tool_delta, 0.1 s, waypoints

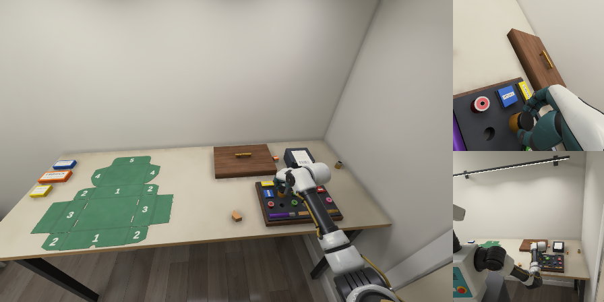R 243 636 515, 13 99 10, -57 0 82, 28, tips 15 25 124, 24 69 125, 6 68 125, -10 43 56, -22 42 50. Base. Camera 706, 0 63 77, 100 0 0

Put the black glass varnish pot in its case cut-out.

R502500510500500500485t501513497i499494499m500492497r500500500l500500500 B499501500
